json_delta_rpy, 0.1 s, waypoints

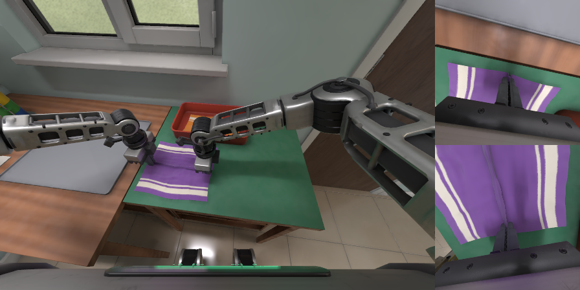R 383 39 813, 0 0 -100, 99 -13 0, 2. L 418 261 813, 0 0 -100, 99 -14 0, 2. Base. Head 0 51. Camera 115 0 1301, 62 0 -78, 0 -100 0

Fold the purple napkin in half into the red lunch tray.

{"right": {"position": {"x": 0.0, "y": -0.9, "z": -2.0}, "rotation": {"roll": 0.0, "pitch": 0.2, "yaw": 0.0}, "grip": 0.00}, "left": {"position": {"x": 0.0, "y": 1.0, "z": -2.0}, "rotation": {"roll": -0.5, "pitch": 0.1, "yaw": -0.6}, "grip": 0.00}, "base": {"forward": 0.2, "left": 0.1, "turn_left": 0.1}, "head": {"pan": 0.2, "tilt": 0.0}}
